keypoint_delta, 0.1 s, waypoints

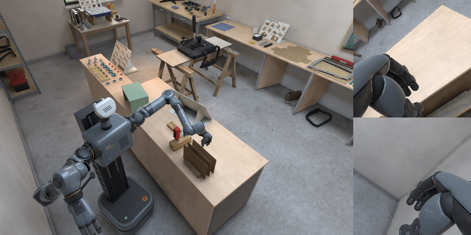R -313 878 340, 7 99 -11, 57 -14 -81, 36, tips 17 21 124, 26 73 125, 6 73 124, -15 73 121. L 216 1236 1064, -15 98 -11, -78 -19 -60, 22, tips 17 -28 123, 25 -66 125, 6 -66 125, -14 -66 121. Base. Camera 1466, 0 67 74, 100 -1 0

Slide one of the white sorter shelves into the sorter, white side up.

R499501500505499497501500504t500500500i500500500m500500500r500501500 L502537496500500501500500501t500500500i500500500m500500500r500500500 B500500500
